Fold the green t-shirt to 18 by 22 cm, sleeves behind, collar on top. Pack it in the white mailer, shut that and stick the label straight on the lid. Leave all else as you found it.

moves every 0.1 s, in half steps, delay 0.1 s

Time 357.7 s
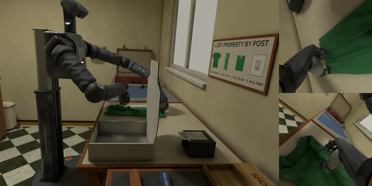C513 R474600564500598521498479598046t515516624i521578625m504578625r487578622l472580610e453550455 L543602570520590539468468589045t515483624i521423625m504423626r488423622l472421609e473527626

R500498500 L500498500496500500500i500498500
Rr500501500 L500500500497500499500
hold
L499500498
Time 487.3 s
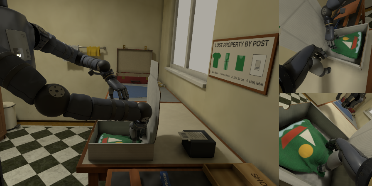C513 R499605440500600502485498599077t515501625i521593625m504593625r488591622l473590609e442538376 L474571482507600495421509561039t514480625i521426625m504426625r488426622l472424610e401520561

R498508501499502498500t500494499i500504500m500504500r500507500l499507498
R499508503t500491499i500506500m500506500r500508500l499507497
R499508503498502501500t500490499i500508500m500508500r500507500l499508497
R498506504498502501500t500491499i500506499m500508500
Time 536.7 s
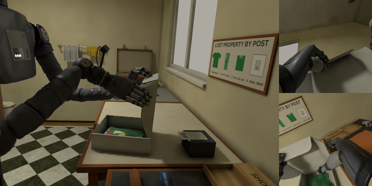C513 R500543425550558565579500439096t515488623i521606624m504606625r487607622l472602603e418555350 L512532464586499449505600506005t514463624i520444626m504443625r487443622l471447610e397566509

L500488500500500523500t501518500i500478498m501479499r500476500l503471498
L500488500501500521500t501524500i500472497m501475498r500472498l504475499
L500490500501500518500t501524500i500467496m501479500r501476499l501479498
L500492500502500515500i500481499m500487501r501488500l499489499
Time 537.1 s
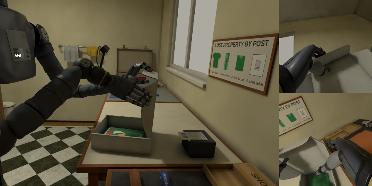C513 R501543425550558565579500439096t515488623i521606624m504606625r487607622l472602603e418555350 L511530464585515449487599507045t515481625i520421624m504422624r487420622l473419609e396564516

L500492500501500513500i501497502l499493499
L502494499500500512500i501507502
L502496499502500511500i500507502r500501500l500499500
L500496500501500509500l500502501
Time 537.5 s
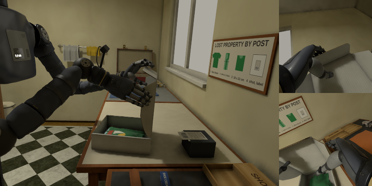C513 R500543425550558565579500439096t515488623i521606624m504606625r487607622l472602603e418555350 L511528463583524449477597508075t515497625i521406625m504409625r488408622l472406607e398562522

L499498503501500506500l500501501
hold
L500500500
hold
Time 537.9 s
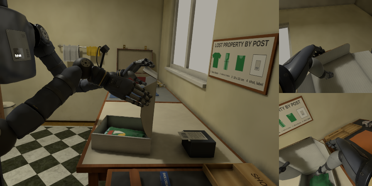C513 R500543425550558565579500439096t515488623i521606624m504606625r487607622l472602603e418555350 L511528464582528450472596509073t515498625i521410626m504409625r488409622l473408608e399560526

hold
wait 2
R500500500500498500500 L491496501498500501500t500501500i500498500m500499500r500499500l499496499
L481492500t500504500i500495500m500496500r500496500l499493497
R499498498500496500500 L468486501498500504500l499495498
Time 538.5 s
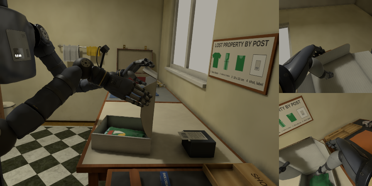C513 R501543425549558565580500440096t515488623i521606624m504606625r487607622l472602603e418555350 L511528464581528449472596509074t515498625i521409626m504409625r488409622l473408608e398560526

L459484501497500507500t500504500i500496500m500495500r500495500l500497499
R497498499500496500500 L456484505496500509500t500504500i500496500m500495500r500495500l500498499
R499498498500494500500 L460488510496500512500t500504500i500496500m500495500r500495500l500498499
R499498498500494500500 L467494515494502513500t500503500l500497499
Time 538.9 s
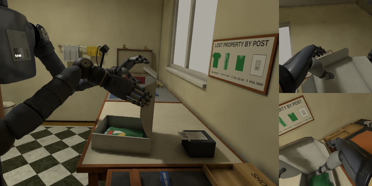C513 R500543425548558566581500442096t515488623i521606624m504606625r487607622l472602604e418554348 L503525464580531449468594507086t515503625i521403626m504403626r488403622l472402606e393560530

R499498498500494500500 L475500520491502517500t500503500i500497500m500497500r500497500l500497498
Re503492486 L478504525491502520500i500498500l500498499
R500500500500496500500 L479504531490502522500t500502500i500498500m500497500r500497500l500498499
R500500500500494500500 L482506536489500525500
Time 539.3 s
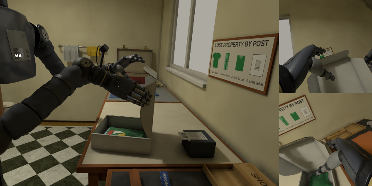C513 R500542425545558568583500445096t515488623i521606624m504606625r487607622l472602604e418553346 L496525468575538446456590502094t515508624i521398625m504399626r488398622l472399604e388556538

R499498498 L483506538489500528500t500502500i500498500m500498500r500498500l500499499
R499498498500496500500 L484508540487502529500
R499498498500494500500 L486508543487502529500t500503499i500497499m500498500r500498500l499497498
L491510543489502528500l499496498
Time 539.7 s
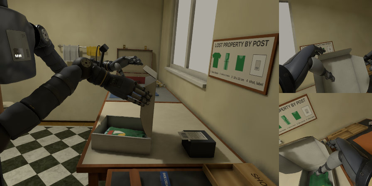C513 R500542425542558570585500448096t515488623i521606624m504606625r487607622l472602604e418552344 L492527477566547442439579495096t515510624i521397625m504397626r488396622l473400605e384548549

R499498498500496500500 L493510539489502528500i500498500m500498500r500498500l499495497
R499498498500494500500 L496510535489502528500e496434547
L498510532489502525500l500498499e498432543
R502500499500496500500 L501512532489502525500e499432538
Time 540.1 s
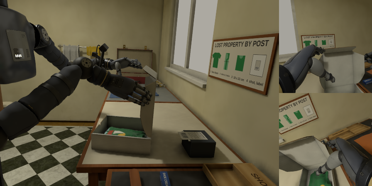C513 R499542424540558571587500451096t515488623i521606624m504606625r487607622l472602604e418551342 L490529485554555436423563489096t515512623i521395625m504394626r488393622l472398603e382535560

R500500500501494502500 L503512536489502528500e502432534
L505512535489502528500e504430530
R499498498500496500500 L507514535489502528500
R499498498499494498500 L507514535489502528500
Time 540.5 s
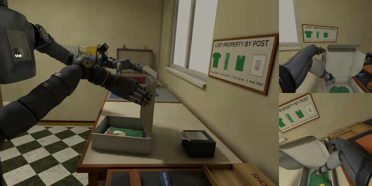C513 R499542424537558573589501454096t515488623i521606624m504606625r487607622l472602604e418550341 L490532492541559431412545486096t515512623i521396625m504394626r488393622l472396602e383520567

R499498498500494500500 L508516533489500528500
R499500498500496500500 L510516529488500526500
R499498498500496500500 L513516525489502525500
R499500498500494500500 L514514520490502522500
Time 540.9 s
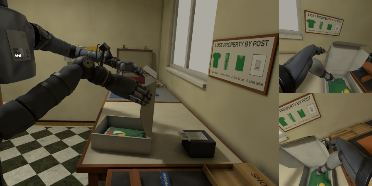C513 R499541424534558574591500458096t515488623i521606624m504606625r487607622l472602604e418549339 L492536500527560425404523483096t515512623i521396625m504394626r488393622l472396602e386508570

R499498498502494499500 L515514510491502520500
R499498498500494500500 L523514495492500519500
R499498498500494500500 L529512482493500516500
R502500499500496500500 L536510474496500512500
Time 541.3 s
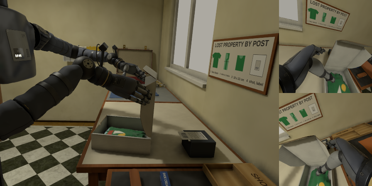C513 R499541424531558576592500462096t515488623i521606624m504606625r487607622l472602604e417548337 L495539501519558421402509483096t515512623i521396625m504394626r488393622l472396602e390510569

R500500500500496500500 L536510471496500509500
L530506472497500507500
R499498498500498500500 L521504480
L510502489
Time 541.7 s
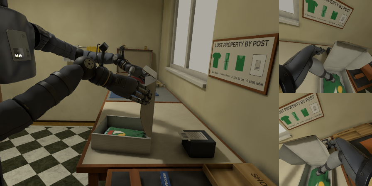C513 R499541424529558576593500464096t515488623i521606624m504606625r487607622l472602604e417547336 L502541495514557419401501484096t515512623i521396625m504394626r488393622l472396602e399515564

L502500496500500500500
hold
hold
R498500501
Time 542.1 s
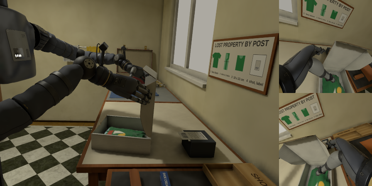C513 R499541424529558577594500465096t515488623i521606624m504606625r487607622l472602604e417547336 L504541494514557419401500484096t515512623i521396625m504394626r488393622l472396602e400515563

L496498498
R495500503 L493498497
R493500504 L492500495
R494500506 L492500495
R494500506 L492500495501500502500
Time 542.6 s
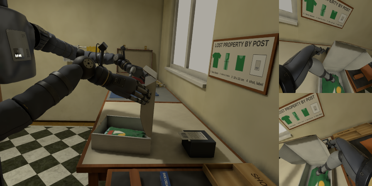C513 R498541424529558577594500465096t515488623i521606624m504606625r487607622l472602604e417547336 L503541493514557419401500484096t515512623i521396625m504394626r488393622l472396602e400515564

R494500506 L493500492
R492500507 L493498492
R494500509 L493498492
R494500509 L496500493e499492503
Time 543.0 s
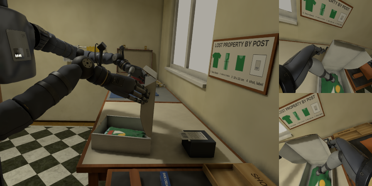C513 R497541426529558577594500465096t515488623i521606624m504606625r487607622l472602604e417548337 L501541492513557419401500484096t515512623i521396625m504394626r488393622l472396602e399515564

R494500509 L496500493
R495500510 L496498493
R495500510 L495502491
R495500510 L497502490
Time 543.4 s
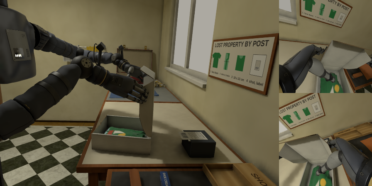C513 R495541427529558576594500465096t515488623i521607624m504606625r487607622l472602604e417549339 L500541490513557419401500484096t515512623i521396625m504394626r488393622l472396602e399514564

R495500510 L497500490
R496500512i501498501 L497500490i501498499
R497500511 L497500490
R497500511 L498500489
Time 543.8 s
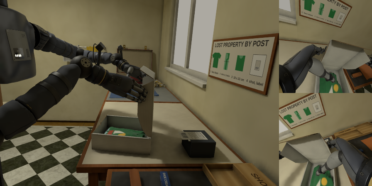C513 R494541430529558576593500464096t515488623i521607624m504606625r487607622l472602604e418549340 L500541489513557419401500483096t515512623i521395625m504394626r488393622l472396602e399514564

R498500513 L498500489i501497499
R498500513i501497501 L498500489i501496499
R498500513 L499500491i501496499
R498500513 L499500491
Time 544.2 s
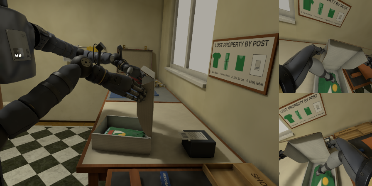C513 R494541432529558576593500464096t515488623i521607624m504606625r487607622l472602603e418550342 L499541487513557419401500483096t515512623i521394624m504394626r488393622l472396602e400514564

R500500512 L499500491
R501500509 L499500491
R501500509i502497501
R500500507i502496501 L499500494i501501501
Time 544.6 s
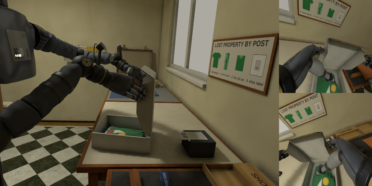C513 R494541434529558576593500464096t515488623i521607624m504606625r487607622l472602603e419551344 L499541485514557419401500483096t515512623i521392623m504394626r488393622l472396602e401515563

Li502502501
hold
R499500503 Li502504502
hold
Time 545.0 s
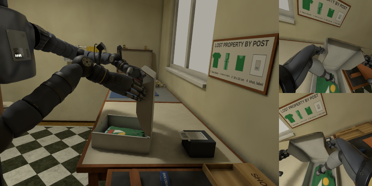C513 R494541434529558576593500464096t515488623i521606624m504606625r487607622l472602603e419551345 L499541485514557419401500483096t515512623i521391623m504394626r488393622l472396602e401515563

Li501504502
Li501505502
R495500503i501496501 L495500496
R490502503i501494502 L489500497
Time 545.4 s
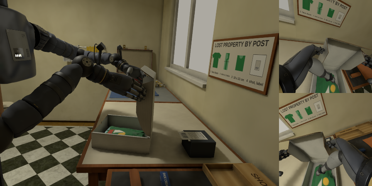C513 R494541434529558576593500464096t515488623i521605624m504606625r487607622l472602603e419551345 L499541485514557419401500483096t515512623i521394624m504394626r488393622l472396602e401515563

R484504505i501493502 L483502499
R479504508i501492503 L477504497
R475506508i501492502e491504494 L473506498
R472508508i501492502 L471510499
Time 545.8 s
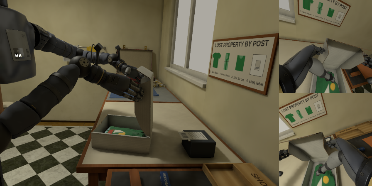C513 R491542435529558576593500464096t515488623i521602625m504606625r487607622l472602603e417552345 L495541485514557419401500483096t515512623i521394624m504394626r488393622l472396602e397514565

R469510507 L471510499
R468512510 L470512497
R470514509 L468514498i501503501
R470514509 L469514500
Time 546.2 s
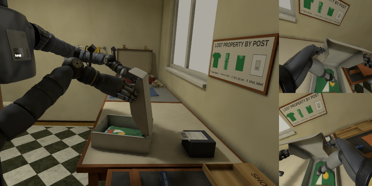C513 R485543436530558576593500464096t515488623i521600626m504606625r487607622l472603603e415554344 L490543485514557419402500483096t515512623i521394624m504394626r488393622l472396602e394513567

R471516506 L472514500
R471516506 L472514500
R473516505 L471518499
R471518506 L471518499
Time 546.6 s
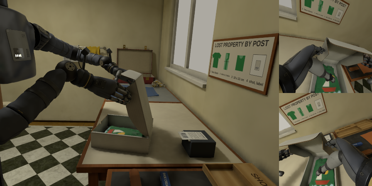C513 R479546437530557576593500464096t515488623i521599626m504606625r487607622l472603603e410556344 L484546486514557419401500483096t515512623i521394624m504394626r488393622l472396602e389512568

R473518505 L473518502
R475518506e481506492 L474516504
R475520506e481506492 L475518501
R476520503i500506499e478508495 L476520503i500498500
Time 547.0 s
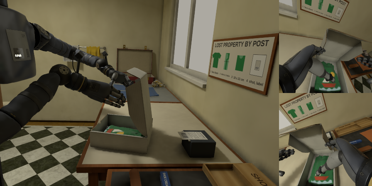C513 R473550438529557577593500464096t515488623i522595627m504606625r487607622l472603603e405559343 L477550486513557419401500483096t515512623i522397625m504394626r488393622l472396602e384511570

R475520501i499510498e475508494 L476520503i499497499
R475520501i499509498e475508494 L476520503
R478520502e476508496 L478520502
R480520502e478508495 L479522503
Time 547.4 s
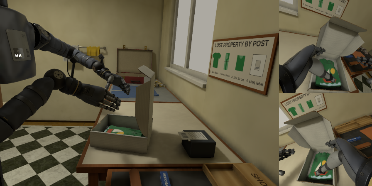C513 R468554438529557577594500465096t515488623i521604625m504606625r487607622l472603603e401560343 L473554487513557419401500484096t515512623i521395624m504394626r488393622l472396602e381510570

R480522502 L480522502
R480522502 L480524502
R482522501 L482522501
R484520500 L484520500
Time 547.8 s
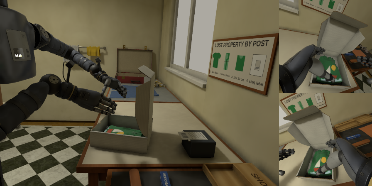C513 R463559439529558577594500465096t515488623i521605624m504606625r487607622l472603603e396562342 L468559488513557419401500484096t515512623i521394624m504394626r488393622l472396602e378511571

R488514500 L488514500
R494510501 L494510501
R496506500
R498502501 L500502500
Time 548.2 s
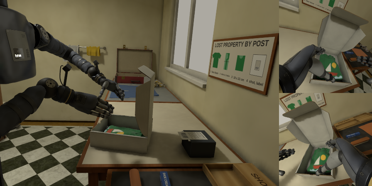C513 R461562439529558577594500465096t515488623i521606624m504606625r487607622l472603603e392562342 L466562488513557419401500484096t515512623i521394624m504394626r488393622l472396602e376512571

R500500500
hold
Rt500503501i500494501m500497500r500497500l500497502 Lt500492501i500503501m500503499r500503500l500502501
R502498496t500511501i500484501m500489500r500488500l500490505 L503498505t500484501i500511501m500511499r500512500l500509505
R505496490t500511501i500485501m500488500 L509496511t500485501i500511501m500512500l500508504
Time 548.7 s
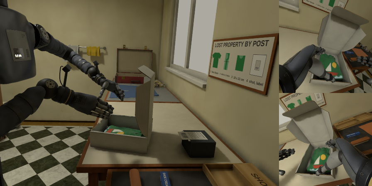C513 R461563439529558577594500465096t515489623i521601625m504604625r487604622l472601604e392562341 L466563488513557419401500484096t515507624i521396625m504397625r488396622l472397603e376511571

R510494485t500512500i500488500m500488500r500489500l500490504 L515494517t500488500i500511500m500513500r500511500l500507504
R512492481t500511500i500488500m500488500r500489500l500489502 L520492521500502500500t500487500i500511500m500513500r500511500l500511503
R514492480t500513500i500489500m500488500r500488500l500489501 L522492522t500486500i500511500m500512500r500511500l500511502
R512492481500498500500t500513500i500495500m500488500r500488500l500496500 L521492520t500493500i500511500m500512500r500511500l500513501
